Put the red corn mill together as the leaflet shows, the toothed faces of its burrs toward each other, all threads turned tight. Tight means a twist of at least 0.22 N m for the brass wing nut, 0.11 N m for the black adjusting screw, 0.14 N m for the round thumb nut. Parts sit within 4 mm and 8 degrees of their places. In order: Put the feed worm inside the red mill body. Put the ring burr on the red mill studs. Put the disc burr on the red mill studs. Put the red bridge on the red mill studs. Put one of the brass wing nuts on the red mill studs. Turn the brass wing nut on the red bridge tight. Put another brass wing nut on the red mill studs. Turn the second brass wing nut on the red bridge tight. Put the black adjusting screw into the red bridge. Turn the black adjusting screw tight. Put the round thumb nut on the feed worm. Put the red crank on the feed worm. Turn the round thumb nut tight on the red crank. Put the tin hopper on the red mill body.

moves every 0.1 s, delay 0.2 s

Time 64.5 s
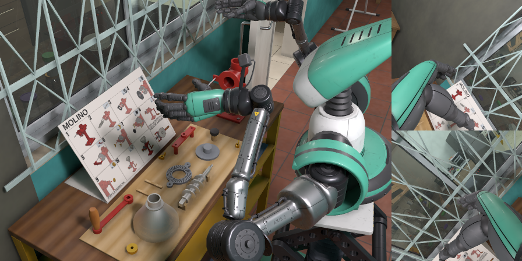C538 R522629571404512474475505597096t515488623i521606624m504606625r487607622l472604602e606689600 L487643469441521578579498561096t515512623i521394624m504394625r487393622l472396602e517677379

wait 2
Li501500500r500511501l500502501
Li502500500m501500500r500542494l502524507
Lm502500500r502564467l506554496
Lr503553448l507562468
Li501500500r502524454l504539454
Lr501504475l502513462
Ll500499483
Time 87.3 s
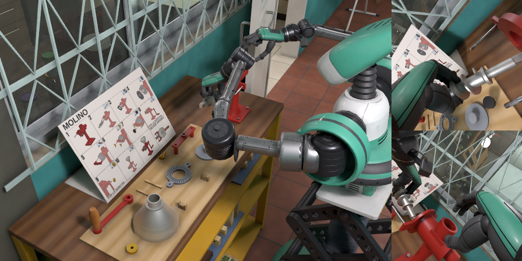C538 R551684602439579497421439496050t515515624i524579625m506580625r490540566l479539559e680685606 L514712558493599485588499452000t515462623i525447625m505449625r490457556l478458551e515686474

L500497499505495499500
L500498500504495499500m499514492
L501497500504495499500
L501498500503496499500
Lm501515490
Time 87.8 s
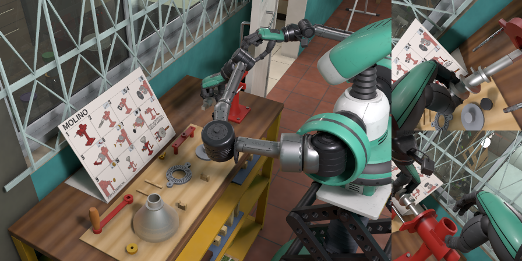C538 R551684602439579497421439496050t515515624i524579625m506580625r490540566l479539559e680685606 L514712559496599491591500459000t514463623i524447626m504450625r490457556l478458551e515688474

hold
hold
L504497506502502499500
L508497513504503499500m500514492e502498505
L513497520504503499500e504496512
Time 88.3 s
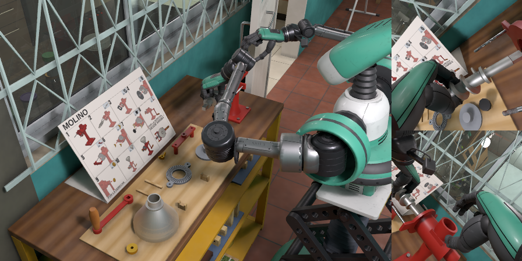C538 R551684602439579497421439496050t515515624i524579625m506580625r490540566l479539559e680685606 L514712559496600492592500460000t515463623i524447625m505450625r490457556l478458551e515688474

L515497523
L516498525
L515497526
L514497524
L512497520e509491519
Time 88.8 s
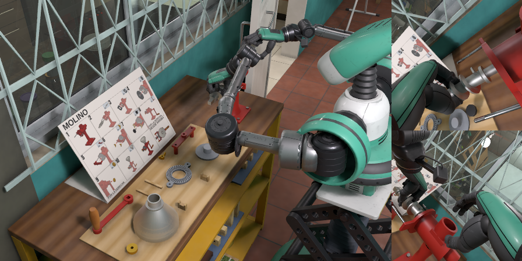C538 R551684602439579497421439496050t515515624i524579625m506580625r490540566l479539559e680685606 L522712572497600495591501458000t515463623i524447625m505450625r490457556l478458551e519686484

L509497515e506488512
L508496512e505489509
L506496509e505493508
L506497509e505496508
L505497509
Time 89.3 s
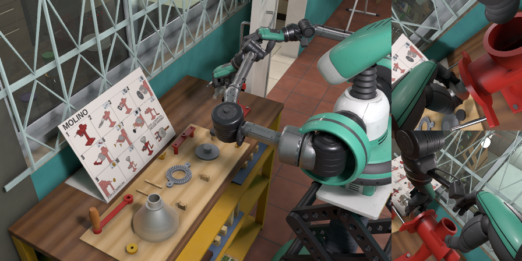C538 R551684602439579497421439496050t515515624i524579625m506580625r490540566l479539559e680685606 L526712579497600495591501457000t515463623i524447625m505450625r490457556l478458551e523682491

L506497509
L505497508
L505497507
L503497504t495473488
hold
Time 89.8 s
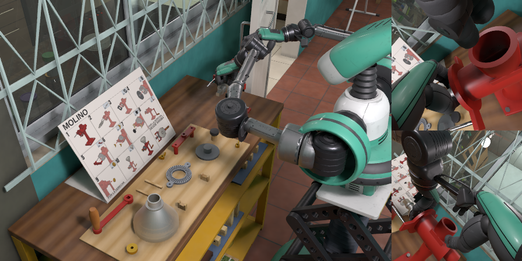C538 R551684602439579497421439496050t515515624i524579625m506580625r490540566l479539559e681685606 L528712583497600495590501457000t515463623i524447625m505450625r490457556l478458551e525682495

hold
L501499500t496480492i496515494m500511494
Lt498493498i499505498m500504498
L501498500t500501500i499500500m499500500
Lt499501500i499499500m499499500
Lt499502500i499499500m500498500
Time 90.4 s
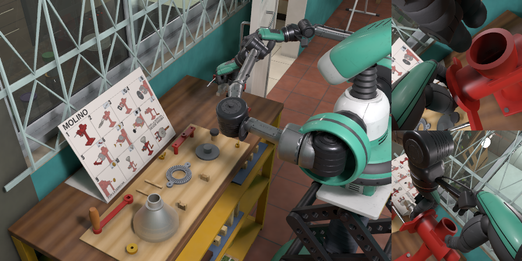C538 R551684602439579497421439496050t515515624i524579625m506580625r490540566l479539559e680685606 L528712583497600496590501457003t516465624i525445626m505449626r490457556l478458551e526682495

Lt499502499i499499499m500497499
Lt499506500i499494499m500492499r500501501l500501501
Lt499513500i500485499m500482499r500502504
Lt499521500i499478498m501476498r500501503l500501504
Lt500520500i499475497m502472497r500501507l501503505
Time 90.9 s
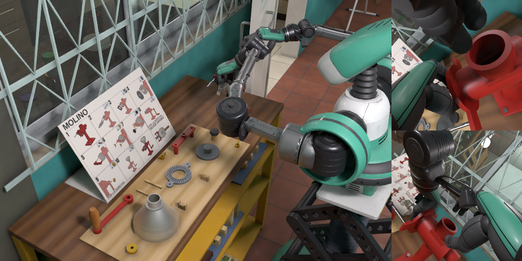C538 R551684602439579497421439496050t515515624i524579625m506580625r490540566l479539559e681685606 L528712584497600496590501457024t515474623i524435625m505436625r490459558l478459552e526682495

Lt500511501i499487500m501487500r500501505l501502506
Lt501502501i500497501m501498501r500501505l501501504
L499498500t501497501l500499503
L499490500499500500500i500503501m500502501r500500502l500500502
L500481499500501500500e500484501
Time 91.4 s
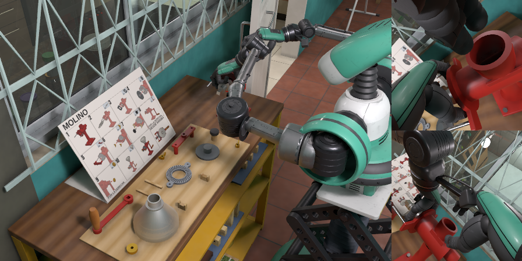C538 R551684602439579497421439496050t515515624i524579625m506580625r490540566l479539559e681685606 L528712584497600496591501458052t515487624i523420625m507420625r490460565l478461558e526682495

L498479496504503498500e492482489
L495484492509505496500e484492476
L492490488512508494500
L490492487514509493500
L489494487515509493500e482522462
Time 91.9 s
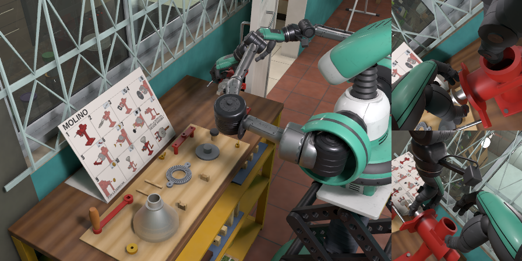C538 R551684602439579497421438496050t515515624i524579625m506580625r490540566l479539559e680685606 L526704581503600508587501450050t515486625i523421625m506420625r490460566l478461559e521678488

L489495488516509493500e485524461
L489496488516509493500e488524461
L488497488517508493500
L488498487517507494500
L487499487518506494500
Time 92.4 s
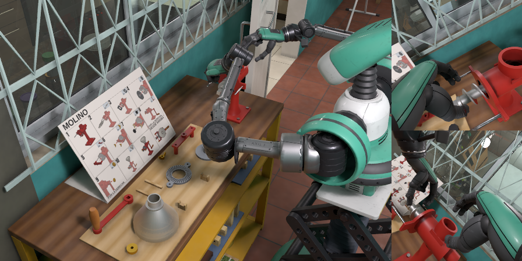C538 R551684602439579497421438496050t515515624i524579625m506580625r490540566l479539559e680685606 L522702576517593531579506439050t515486625i523421625m506420625r490460566l478461559e513689468

L487500487518505495500
L486501486519504496500
L486501485519502499500
L486502483519500501500
L487503483519499504500
